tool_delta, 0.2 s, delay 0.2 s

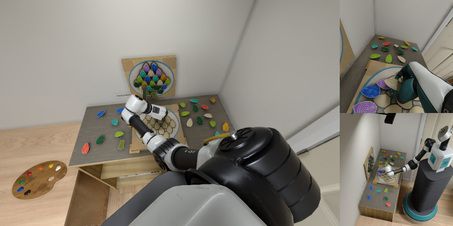R -55 670 513, 4 93 37, 99 2 -14, 16, tips 15 26 124, 15 70 125, 6 44 68, -10 41 61, -22 40 55. Base. Head -40 52. Camera 746, 0 79 61, 100 0 0

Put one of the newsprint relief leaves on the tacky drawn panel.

R507460517500500502485t500503499i500496499m500500500r500500500l500500500 B500500500 E500500
